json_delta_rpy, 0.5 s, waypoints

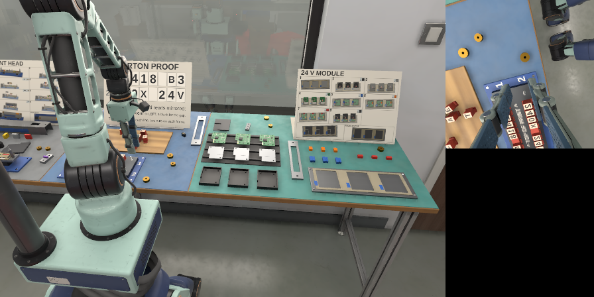R 367 69 140, 1 0 -100, -100 0 -1, 30. Base. Camera -452 -350 746, 80 10 -59, 11 -99 -2

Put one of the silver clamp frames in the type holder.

{"arm": {"position": {"x": 0.1, "y": 0.4, "z": -0.1}, "rotation": {"roll": -0.1, "pitch": 0.1, "yaw": 0.0}}, "base": {"forward": -1.0, "left": -69.9, "turn_left": 0.0}}
